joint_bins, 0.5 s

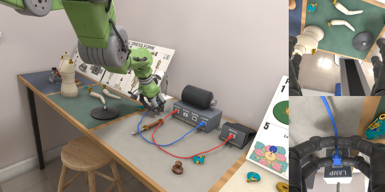R joints -14 6 17 57 147 70 106, 574 -128 29, 38 -11 -92, 29 96 1, 0, tips 19 -7 130, 18 6 130, -18 14 130, -18 -14 130. L joints 0 6 55 58 105 165 -165, 549 200 301, 0 0 -100, 0 -100 0, 126, tips 18 74 147, 18 -74 147, -18 -74 147, -18 74 147. Torso joints 833. Base. Camera -193 -499 434, 81 45 -38, 50 -86 6

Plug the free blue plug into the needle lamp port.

129 136 124 120 128 122 130 0 128 128 128 128 128 128 128 128 128 128 128 128 128 129 127 128 128 128 128 255 128 128 128 128 128 128 128 128 128 128 128 128 128 128 128 128
